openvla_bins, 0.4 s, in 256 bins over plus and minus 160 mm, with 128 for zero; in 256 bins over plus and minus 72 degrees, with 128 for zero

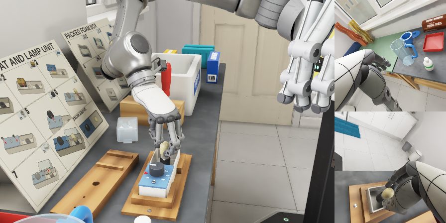R -7 81 793, -1 93 38, 60 31 -74, 29, tips 15 28 134, 26 73 135, 6 73 135, -11 45 66. L 169 -31 349, 0 93 38, 82 -21 52, 104, tips 9 10 133, 25 -112 135, 6 -113 135, -11 -113 131. Base. Camera 443, 0 -93 -38

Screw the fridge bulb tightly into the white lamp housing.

128 129 128 129 47 95 74 128 127 128 128 129 128 128 128 128 128 127 131 128 128 128 128 128 128 255 128 128 128 128 128 128 128 128 128 128 128 128 128 128 128
